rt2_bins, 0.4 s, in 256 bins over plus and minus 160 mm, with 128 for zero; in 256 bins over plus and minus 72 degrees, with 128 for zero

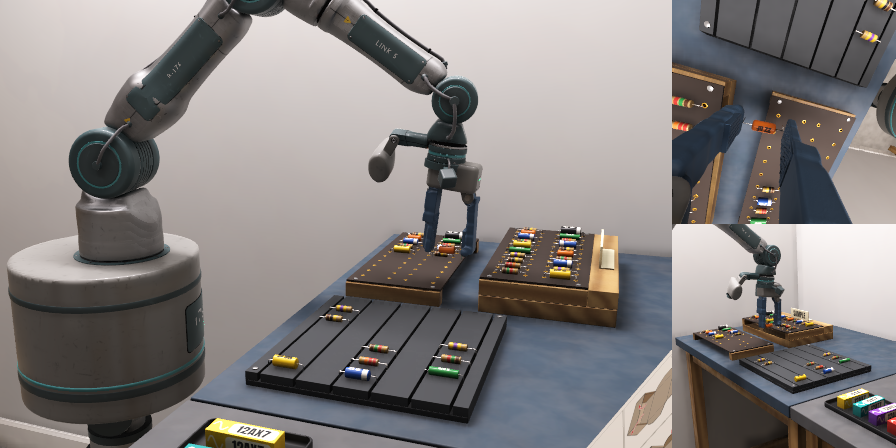R 596 -114 81, -11 4 -99, -91 39 12, 50. Camera 392 -1283 394, 3 97 -23, 100 -3 -1

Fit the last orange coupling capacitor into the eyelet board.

0 133 199 119 128 128 128 131
